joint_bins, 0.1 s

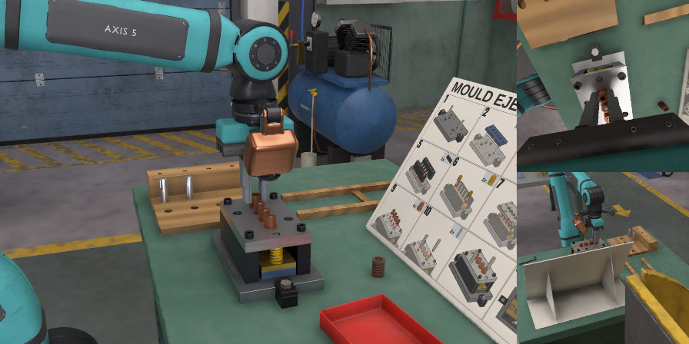R joints -6 -26 128 0 78 96, 386 36 105, 0 0 -100, 100 1 0, 16. Camera 171 -744 431, 26 91 -34, 96 -27 -1

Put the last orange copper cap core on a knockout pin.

128 128 129 128 127 128 0
